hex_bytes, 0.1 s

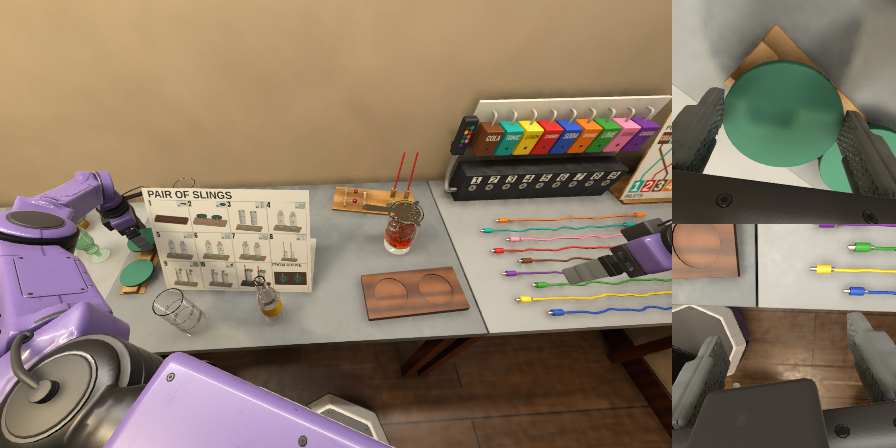R 472 418 235, -7 97 25, 97 0 26, 94. L -601 657 482, 0 100 0, 60 0 -80, 88. Base. Head 20 51. Camera 1536, 0 78 63, 100 0 0

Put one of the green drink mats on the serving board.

8008008008008008000007F47DA6AB7FA7F88852C8800800800800800
